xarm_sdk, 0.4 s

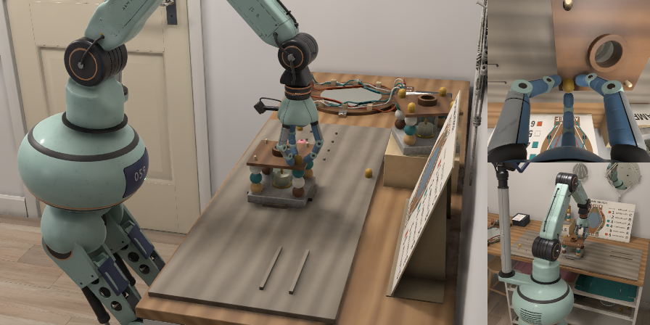R 493 -57 919, -1 0 -100, 51 86 0, 28, tips 0 -23 146, 18 10 146, -20 11 146. Base. Camera 832 -1617 1640, -26 87 -42, 96 27 -3
arm.set_servo_cartesian([492.9, -56.6, 918.5, -179.7, -0.3, 149.6])
arm.set_gripper_position(168)
arm.move_thumb(0.0, -22.7, 145.9)
arm.move_index(18.4, 10.2, 145.9)
arm.move_middle(-19.7, 10.9, 145.6)
base.move(0.0, 0.0, 0.0)

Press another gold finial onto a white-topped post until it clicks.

arm.set_servo_cartesian([515.0, -28.8, 953.9, -179.9, 0.7, 156.9])
arm.set_gripper_position(231)
arm.move_thumb(0.0, -27.2, 146.9)
arm.move_index(23.8, 13.7, 146.9)
arm.move_middle(-23.9, 13.7, 146.6)
